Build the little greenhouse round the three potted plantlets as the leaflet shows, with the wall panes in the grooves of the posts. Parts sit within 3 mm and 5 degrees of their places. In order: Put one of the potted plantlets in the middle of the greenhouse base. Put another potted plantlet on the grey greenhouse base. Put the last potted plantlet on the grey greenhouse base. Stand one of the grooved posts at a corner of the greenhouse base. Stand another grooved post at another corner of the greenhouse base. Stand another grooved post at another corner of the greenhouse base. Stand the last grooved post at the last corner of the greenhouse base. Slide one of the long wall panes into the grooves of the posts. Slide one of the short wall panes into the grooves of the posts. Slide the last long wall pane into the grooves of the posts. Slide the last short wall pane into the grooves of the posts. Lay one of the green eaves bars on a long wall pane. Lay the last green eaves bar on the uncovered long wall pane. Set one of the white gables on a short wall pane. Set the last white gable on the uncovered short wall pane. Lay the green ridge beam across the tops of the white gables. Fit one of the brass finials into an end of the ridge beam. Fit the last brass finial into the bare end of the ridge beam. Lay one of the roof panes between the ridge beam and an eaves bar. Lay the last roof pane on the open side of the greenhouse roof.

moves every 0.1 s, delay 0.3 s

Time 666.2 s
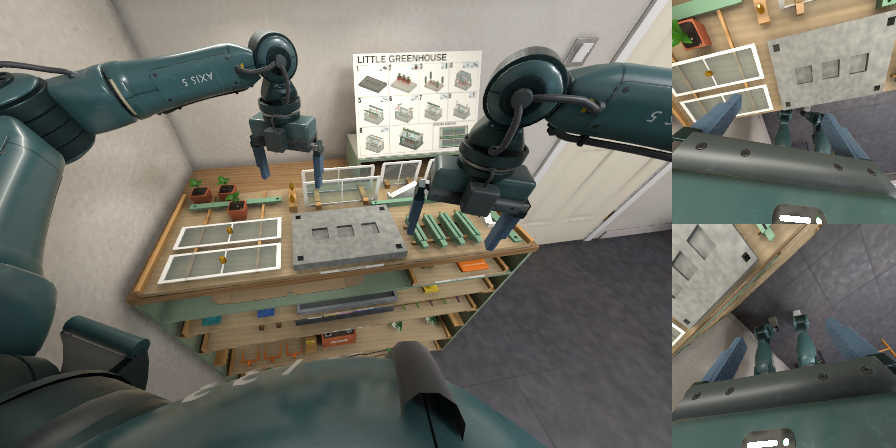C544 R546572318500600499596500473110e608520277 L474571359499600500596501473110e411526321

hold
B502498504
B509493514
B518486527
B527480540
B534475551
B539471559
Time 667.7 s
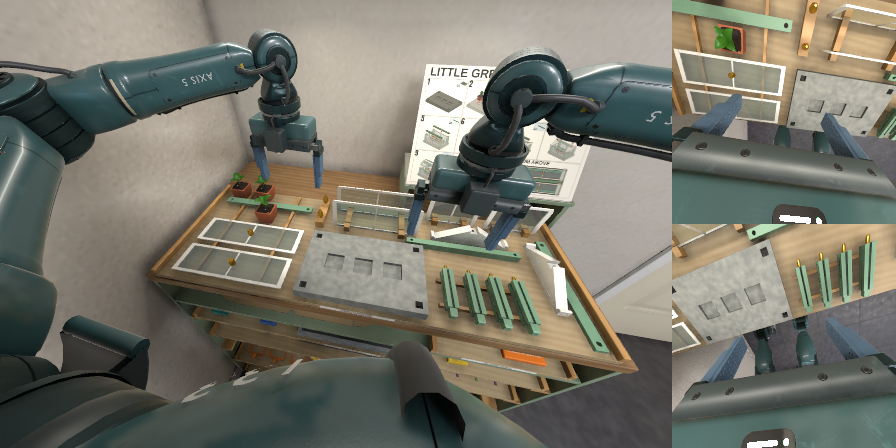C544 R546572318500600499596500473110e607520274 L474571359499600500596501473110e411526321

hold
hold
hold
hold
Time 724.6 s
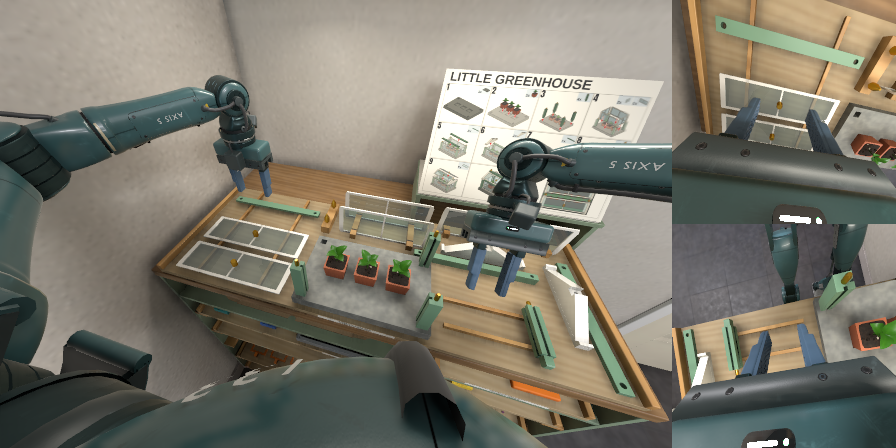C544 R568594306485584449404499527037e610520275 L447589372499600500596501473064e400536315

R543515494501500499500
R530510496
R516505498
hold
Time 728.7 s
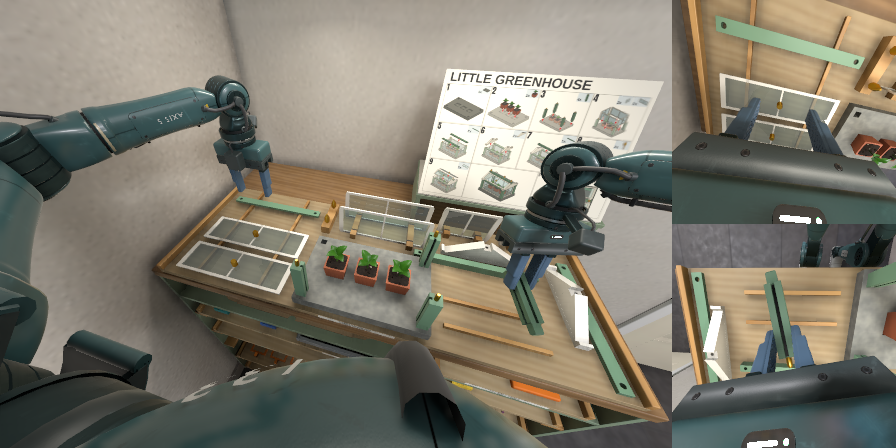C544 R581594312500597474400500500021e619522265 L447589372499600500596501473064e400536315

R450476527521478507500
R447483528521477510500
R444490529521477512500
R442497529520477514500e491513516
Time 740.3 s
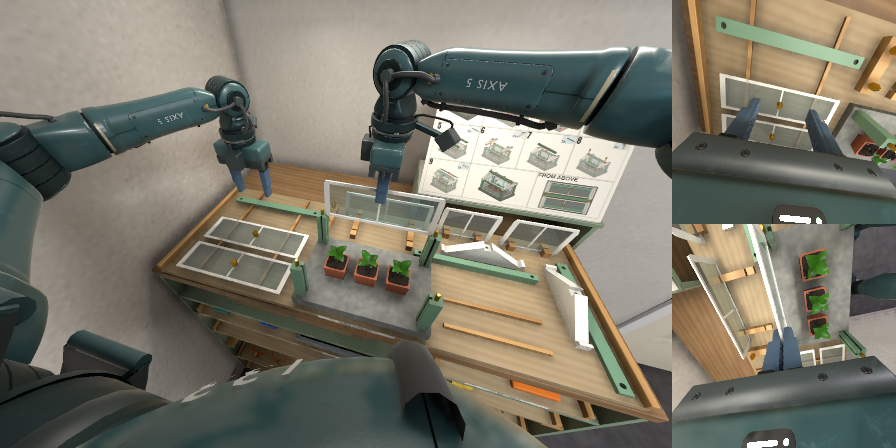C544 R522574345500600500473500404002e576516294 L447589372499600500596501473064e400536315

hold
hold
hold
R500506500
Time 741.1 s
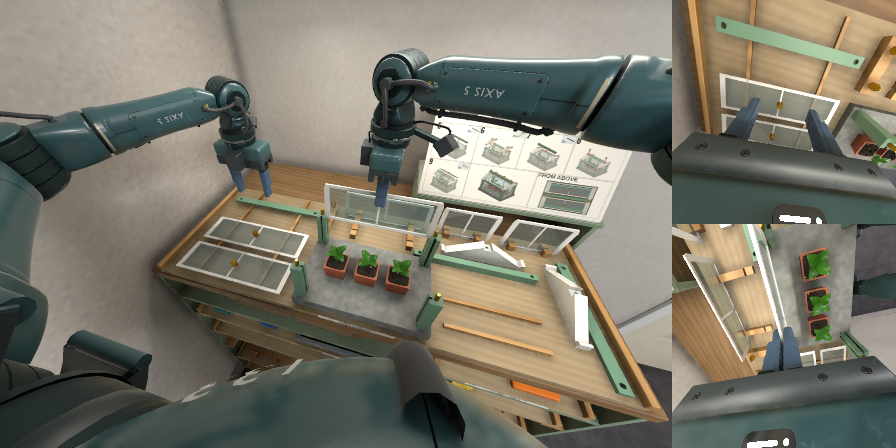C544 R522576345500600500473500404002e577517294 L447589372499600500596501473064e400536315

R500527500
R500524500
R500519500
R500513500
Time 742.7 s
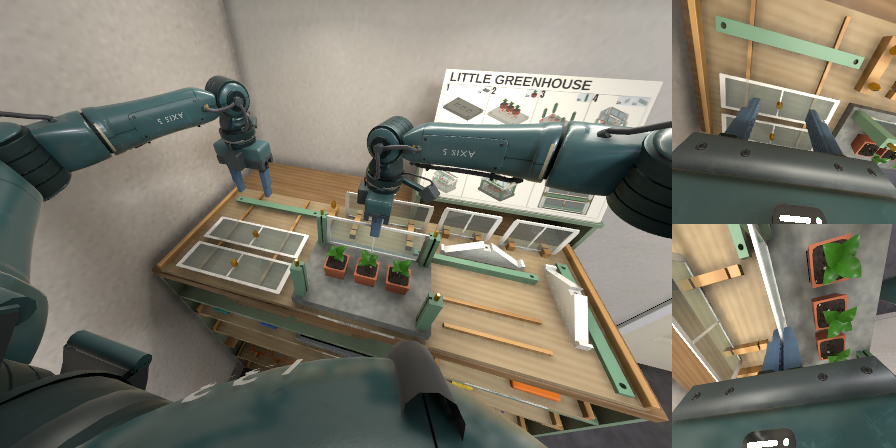C544 R522598345500600499472499404002e577528297 L447589372499600500596501473064e400536315

hold
hold
hold
hold
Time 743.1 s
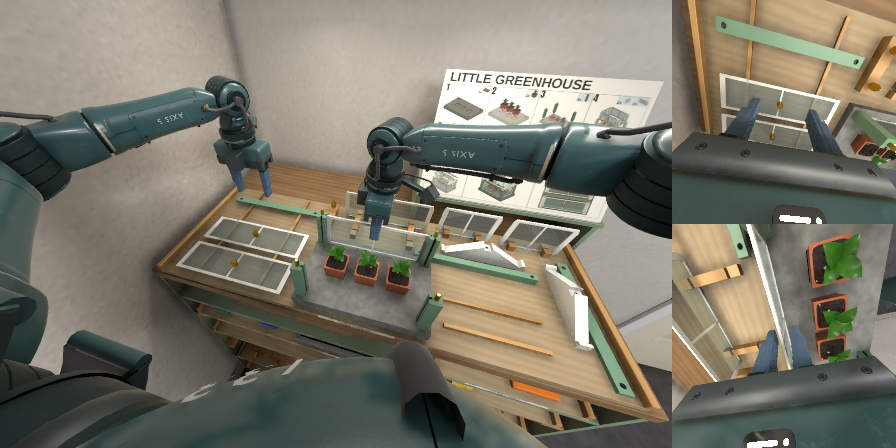C544 R522598345500600499472499404018e577528296 L447589372499600500596501473064e400536315

R500489500500500500506
R501478500e500484497
R507475502e503484496
R514478504
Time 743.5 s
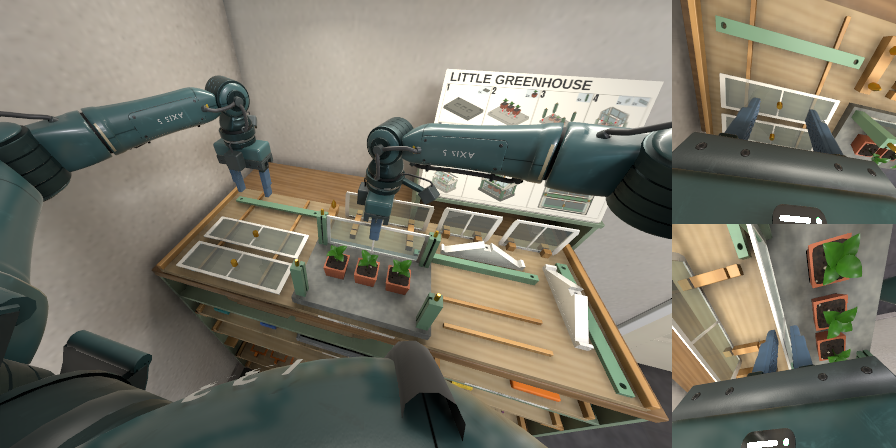C544 R522598345500600499472499404018e577528296 L447589372499600500596501473064e400536315

R527484508
R540491511501500500500
R548494513
R552495514501500499500
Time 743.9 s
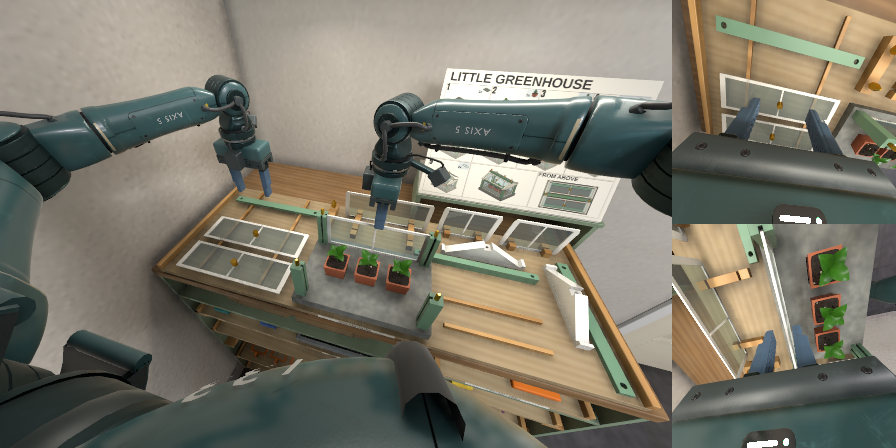C544 R525588346500600500473500404024e579522295 L447589372499600500596501473064e400536315

R554498515
R554502515
R554506515501500499500
R553509514
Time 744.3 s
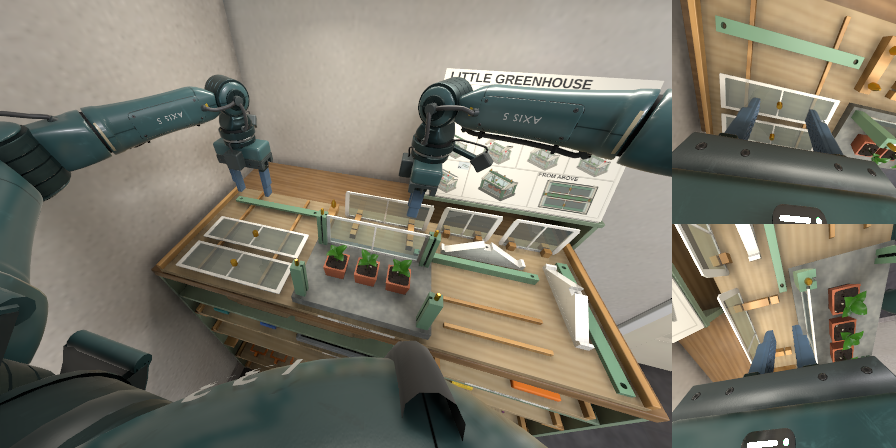C544 R544585351500600501473501404024e589522291 L447588372499600500596501473064e400536315

R552511514
R549511514501500500500
R539510511
R527507507501500499500
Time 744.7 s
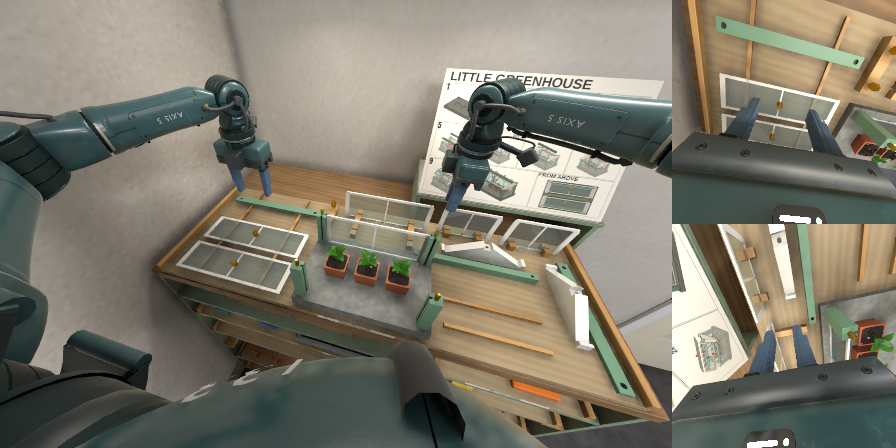C544 R568587358501600502473502404024e596525288 L447589372499600500596501473064e400536315

R513503504501500499500
hold
hold
hold
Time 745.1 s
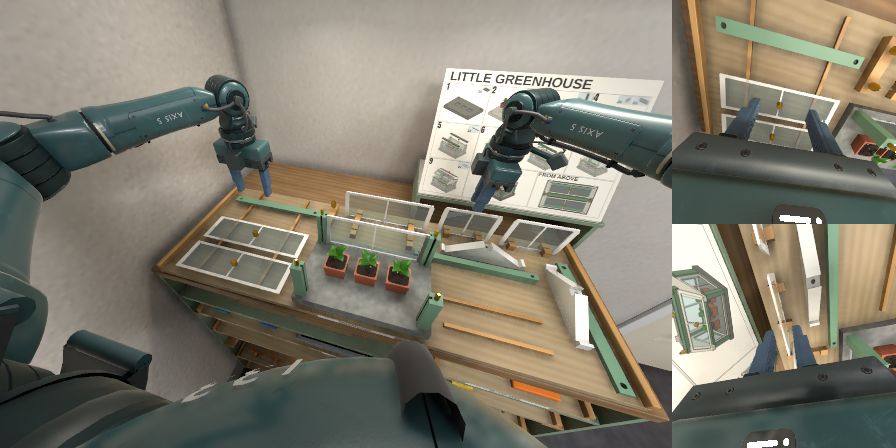C544 R585591362501600502473502404024e598530287 L447589372499600500596501473064e400536315

R500508500
R500516500
R500522500
R500522501
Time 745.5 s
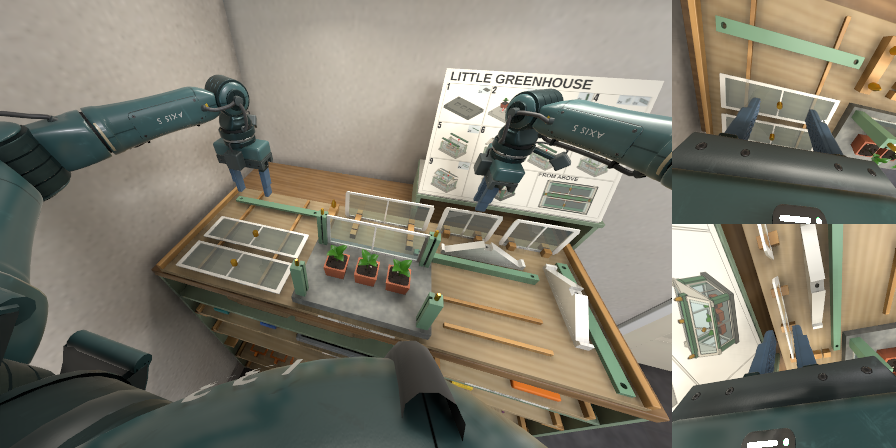C544 R586592363501600503473503404024e598530287 L447589372499600500596501473064e400536315

R500519500
R500514500
R499508500
hold
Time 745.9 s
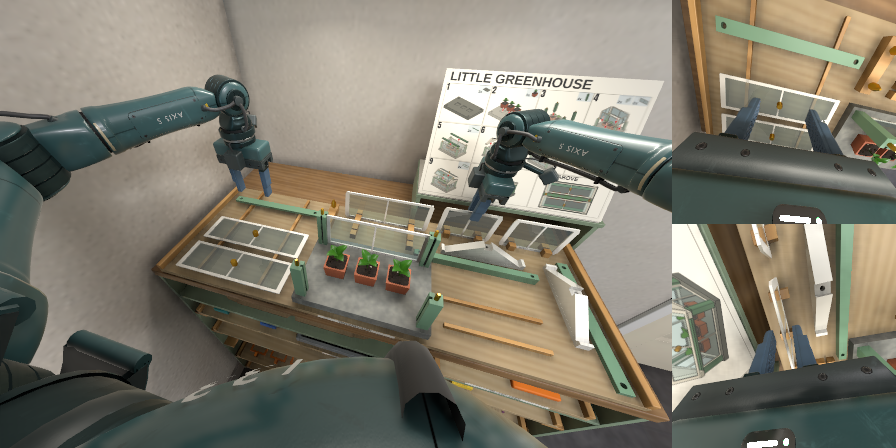C544 R586601363501600503473503404024e598534288 L447589372499600500596501473064e400536315

hold
hold
R500500500500500500476
hold
hold
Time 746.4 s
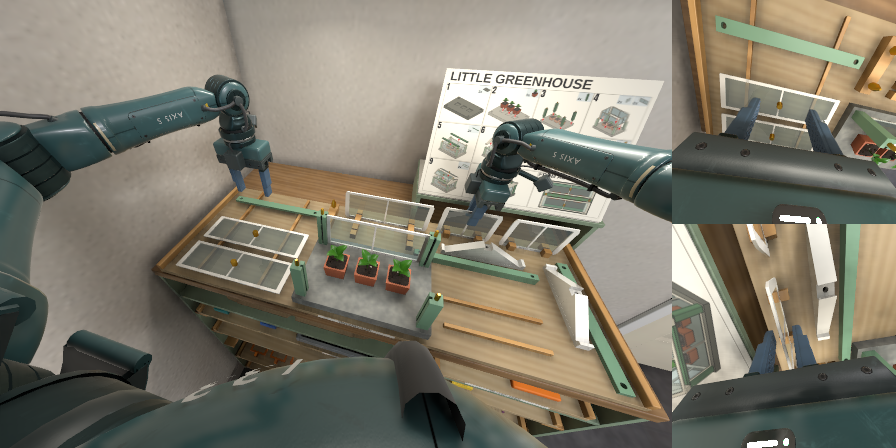C544 R586604363501600503473503404024e597536288 L447589372499600500596501473064e400536315

hold
hold
hold
hold
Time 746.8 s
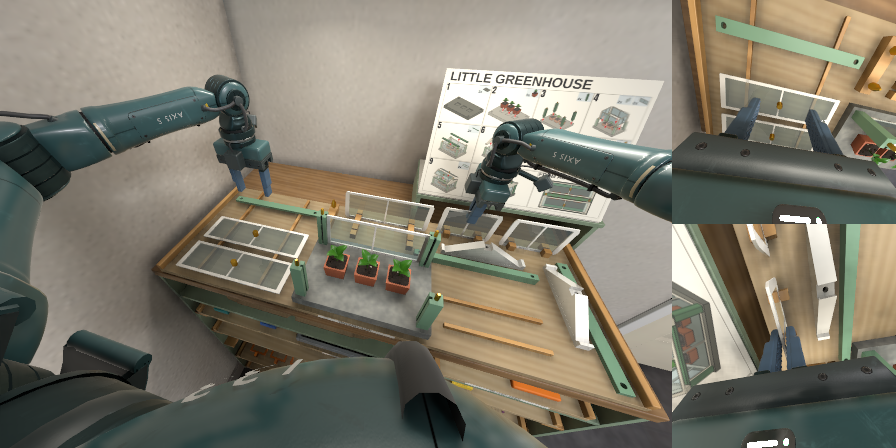C544 R586604363501600503473503404003e597536288 L447589372499600500596501473064e400536315

hold
R500488500
R500475499
R497467496500504500500e503479496
R492467491499510501500
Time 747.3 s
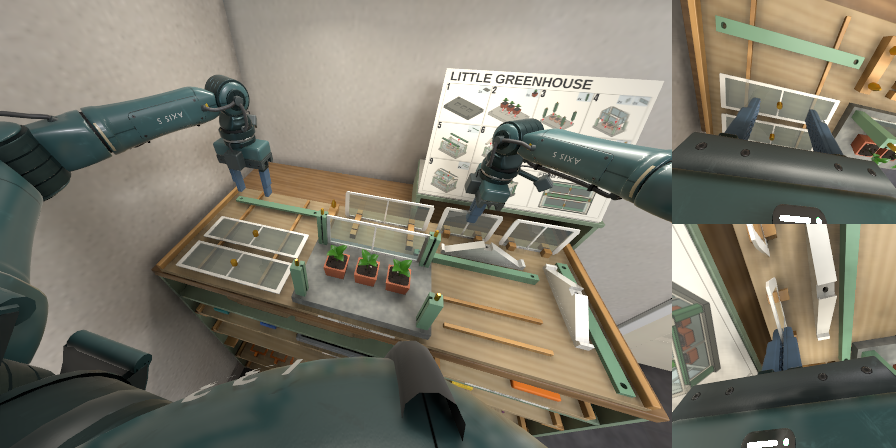C544 R586603362502600503473503404002e597536288 L447589372499600500596501473064e400536315

R483469480499520501500
R474471470499530500500
R469471463499536500500
R466469461499539501500
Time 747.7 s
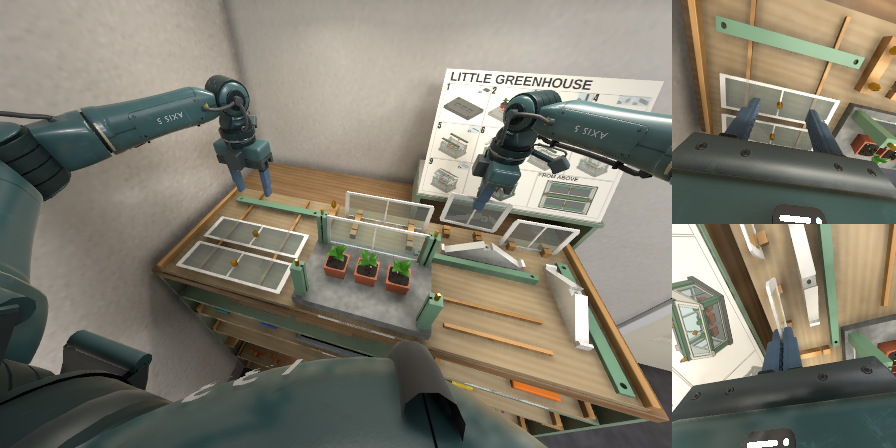C544 R583590360501600502462503407002e599529287 L447589372499600500596501473064e400536315

R465469461499540501500
R464470460499541501500e502472486
R463474459499543501500e500472486
R462479458499543501500e498475488
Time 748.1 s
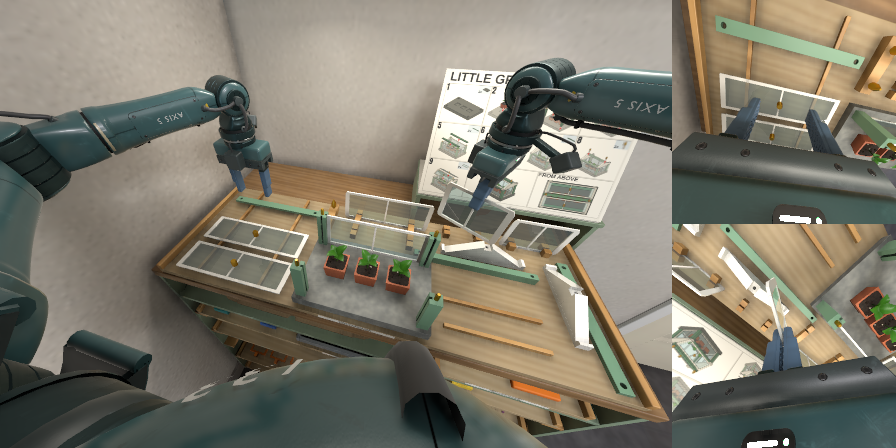C544 R570577344502600501420502440002e605518279 L447589372499600500596501473064e400536315

R464489461499540502500e496480491
R469498467500535502500
R480510478500523501500
R490518489499511500500
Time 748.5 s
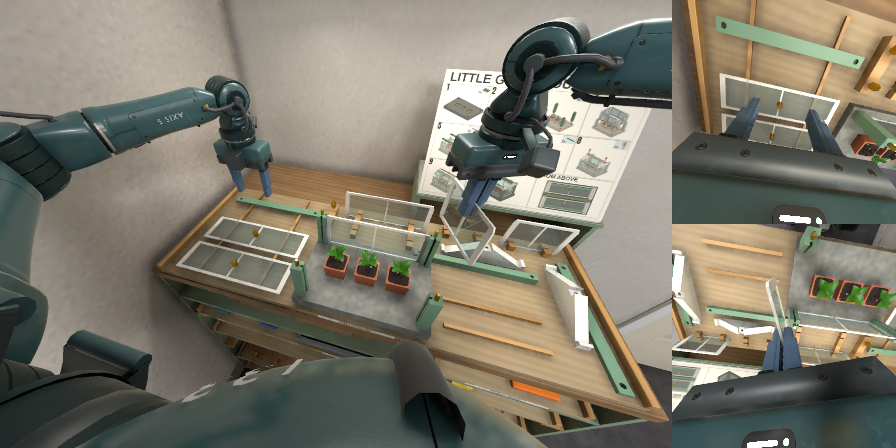C544 R554566327501600500400501498002e605507274 L447589372499600500596501473064e400536315

R496514497499504500500
hold
hold
hold
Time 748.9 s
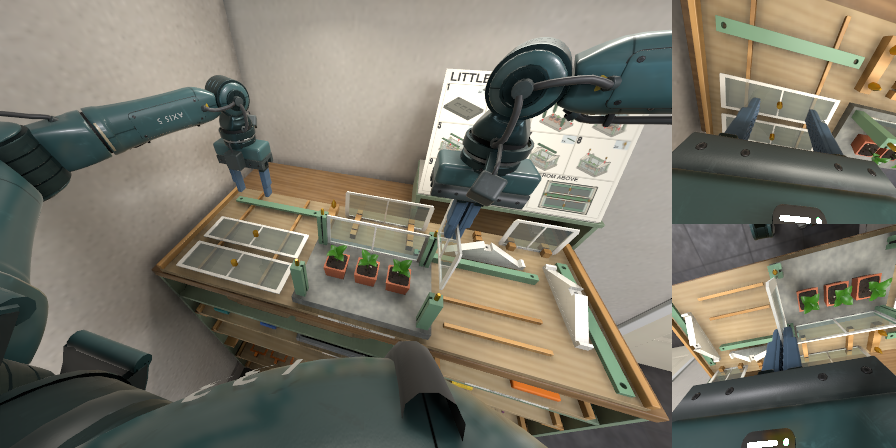C544 R546571318500600499404501527002e604503273 L447589372499600500596501473064e400536315

R500503500500501501500
R500506501
R500506501
R500504500
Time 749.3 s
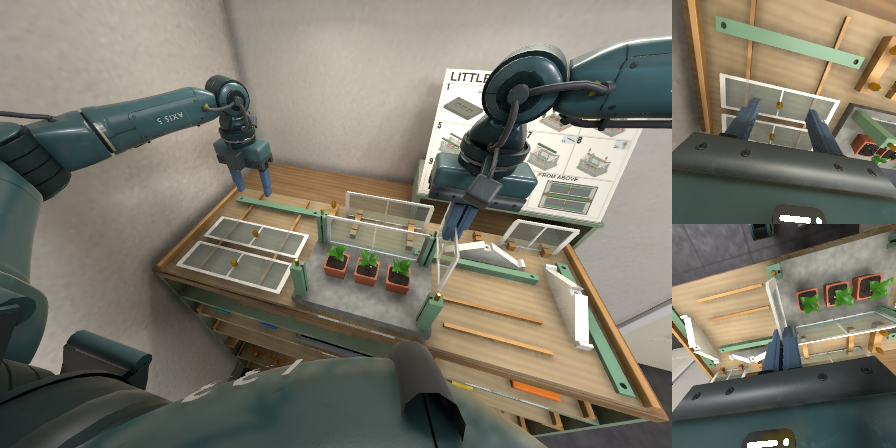C544 R546571319500600499404500527002e604504273 L447589372499600500596501473064e400536315

R500504500
R500504500
R500504500
R500503500
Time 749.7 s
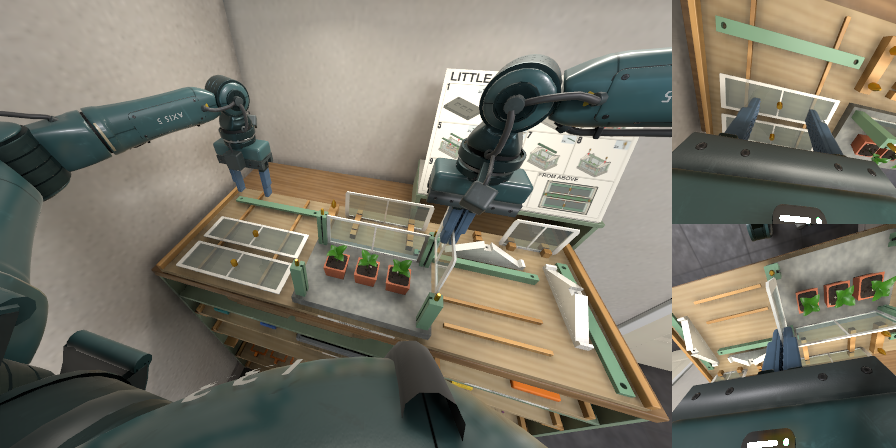C544 R546574319500600499404500528002e604505273 L447589372499600500596501473064e400536315

R500502500
hold
hold
hold
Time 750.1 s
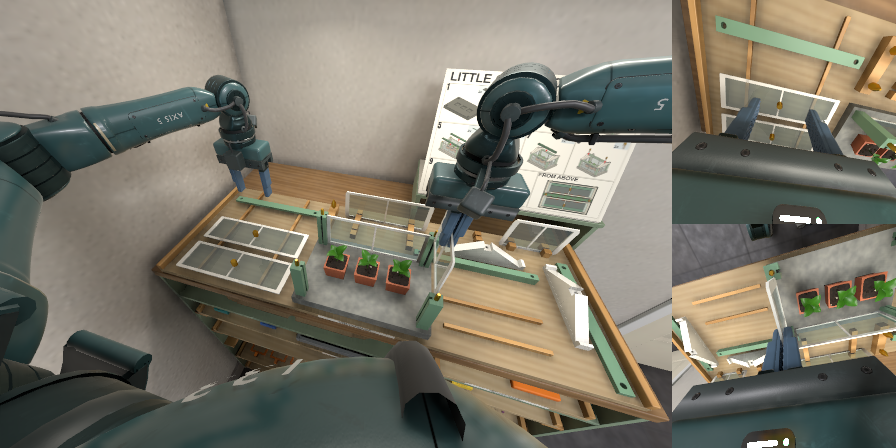C544 R546575319500600499404500528002e604505274 L447589372499600500596501473064e400536315

R500507500
R500514500
R500522500
R500527500
R500529500
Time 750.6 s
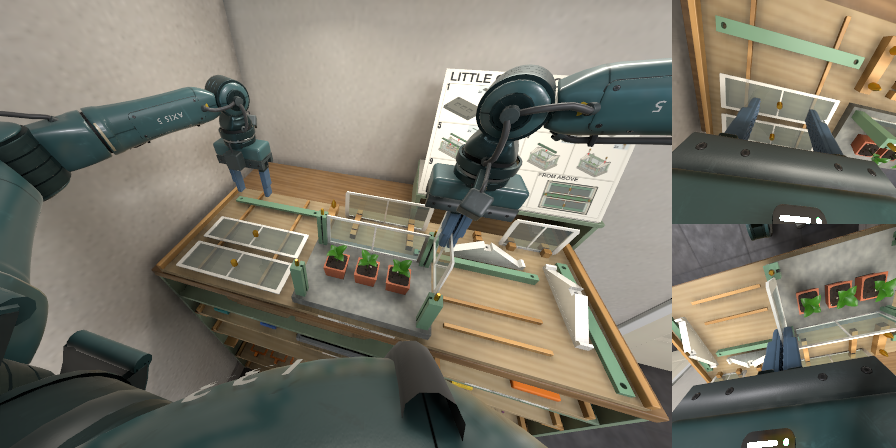C544 R546576319500600499404500528002e604506274 L447589372499600500596501473064e400536315

R500527500
R500524500
R500519500
R500513500
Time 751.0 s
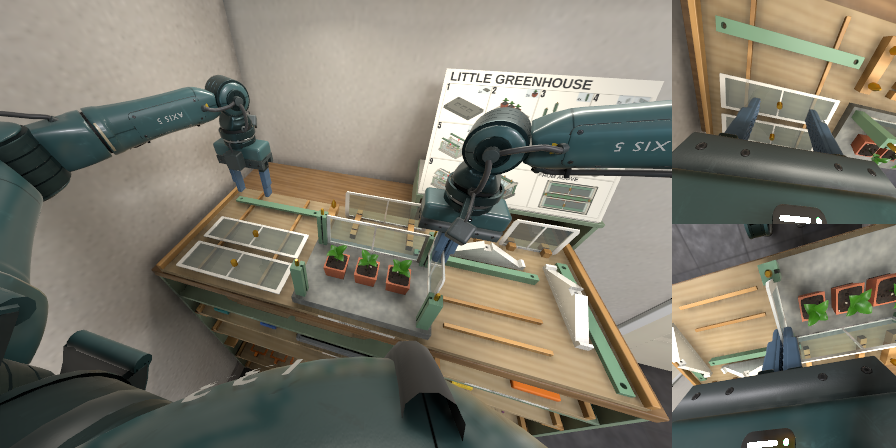C544 R546587319500600499404500528002e604511277 L447589372499600500596501473064e400536315

R500508500
R499505500
R499504500
R500502500
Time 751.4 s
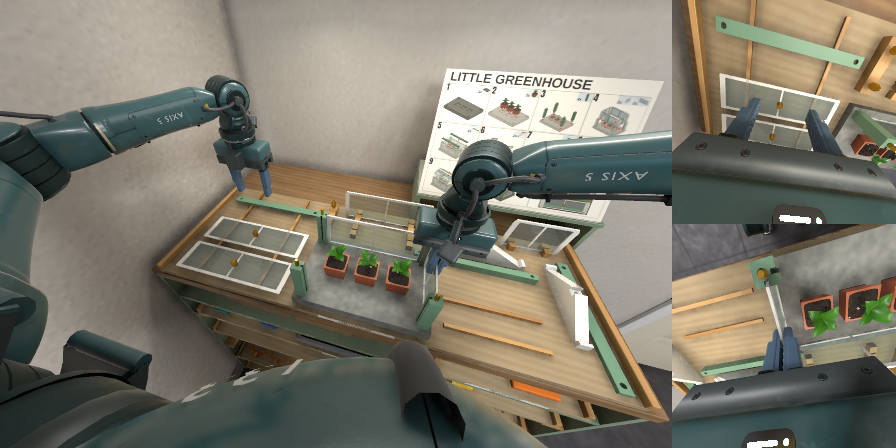C544 R546596319500600499404500528002e604515279 L447589372499600500596501473064e400536315

hold
hold
R500501500500500500516
hold
hold
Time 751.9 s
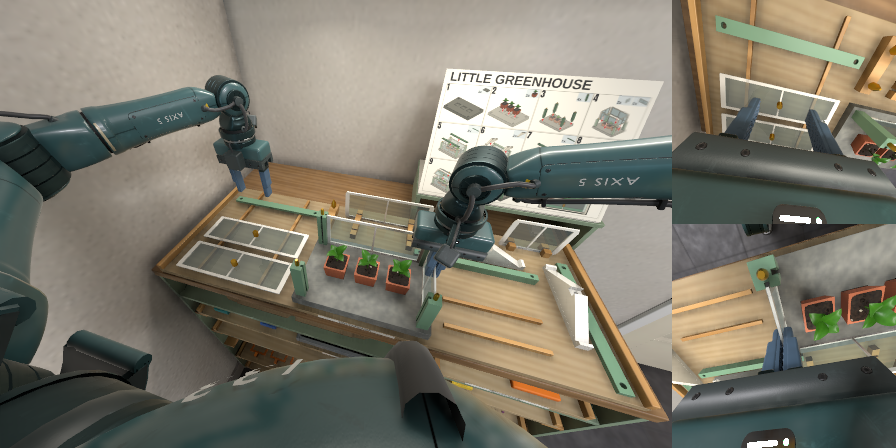C544 R546597319500600499404500528002e604516279 L447589372499600500596501473064e400536315

R500500500
hold
hold
R500489500e500492497 L512500501500494500460
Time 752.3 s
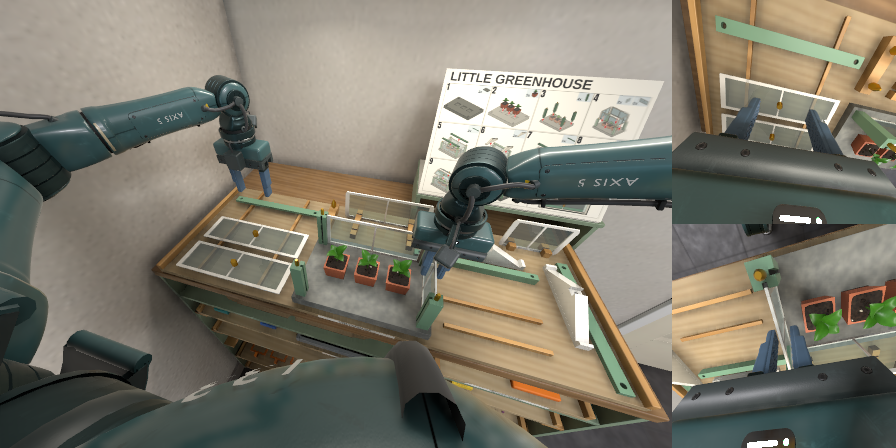C544 R546598319500600499404500528018e604516279 L447589372499600500596501473064e400536315

R501479500500499500500e501487494 L525501501500487500500
R507476501500495501500 L540501501500479500500
R514481503500488500500 L551502502500473499500
R526489506500477500500 L557501502500471499500
R538497508500467500500 L557502502500470499500
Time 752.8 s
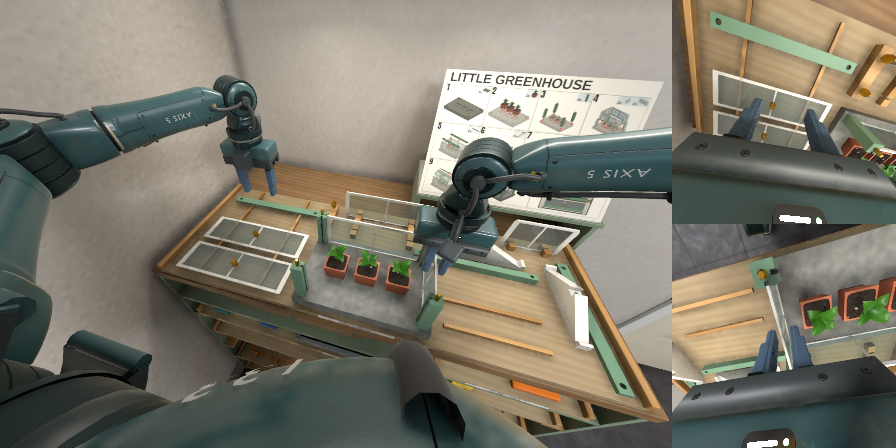C544 R546593319500600499404500527018e604513278 L452589373499600500598501482054e403536317

R548502510500460500500 L557501502500469499500
R552503510500455500500 L557501502501469499500
R553502511500453499500e519511480 L557501502501470499500
R553502511501452499500e515509482 L557502502501470499500
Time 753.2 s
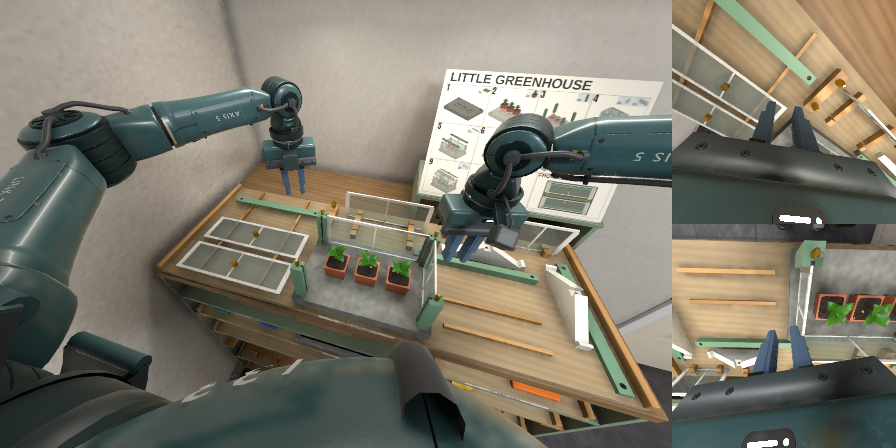C544 R557588321499600499400499496018e611514272 L475590374500600500597500524024e419537325

R553502512501453500500e513509484 L557501502501469499500
R550502511500456500500 L557501502501469499500
R539502508500465500500 L556501502501470499500
R527501506500475499500 L553502502501472500500
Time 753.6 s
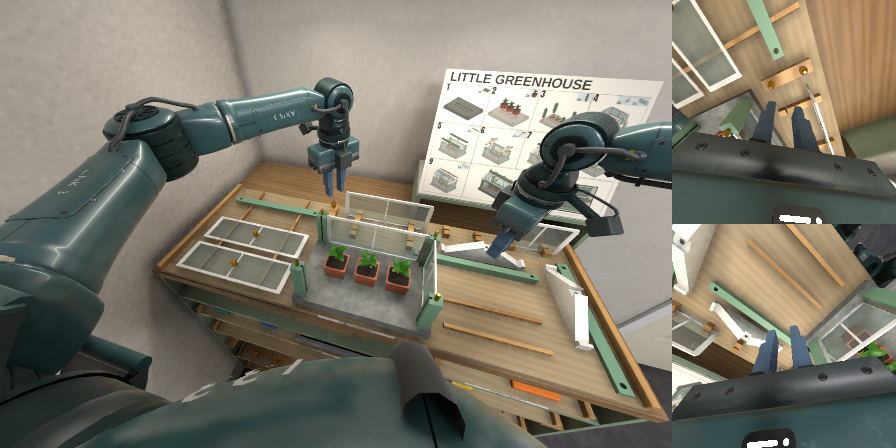C544 R580589326500600499425499433018e619519264 L500590375500600501577499564024e440537330

R514500503500487499500 L543501502501478500500
R504500501500495500500 L530501501501484499500
L514500501501492499500
L504500501
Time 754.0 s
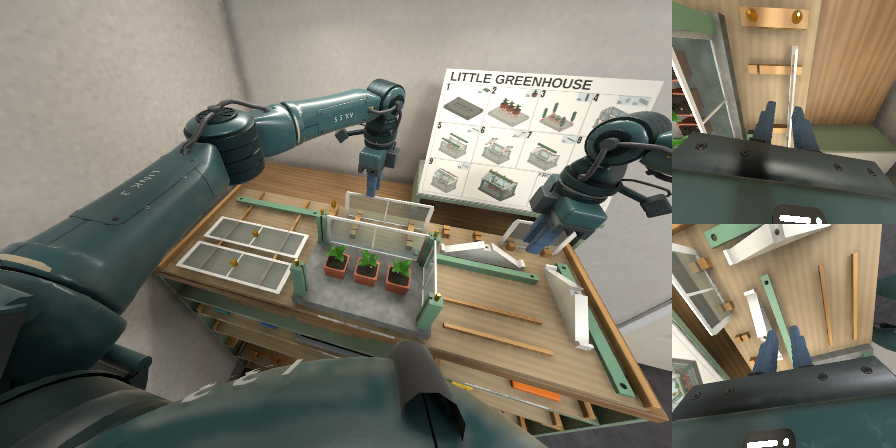C544 R597590329499600499469499405018e622523260 L524590377500600503541498591024e466537328

hold
L500500501500500500500
hold
hold
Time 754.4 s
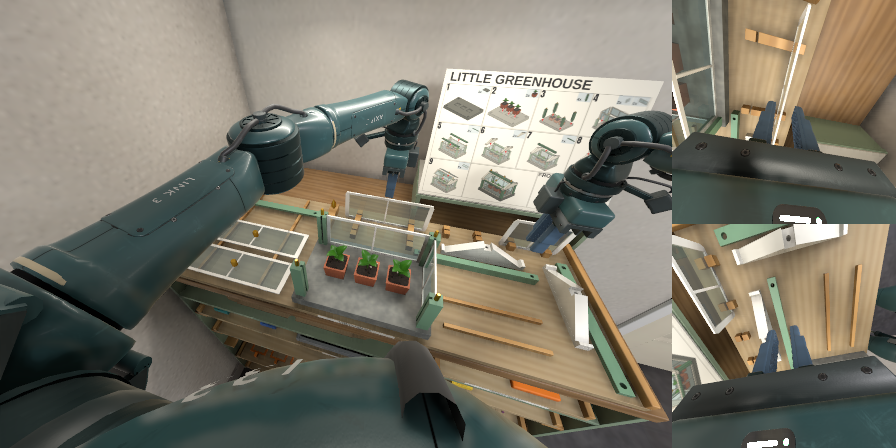C544 R598590330499600499473499404018e623524260 L532590377500600504527496596024e477537324

L500508500
L499516500
L499521500
L500522500
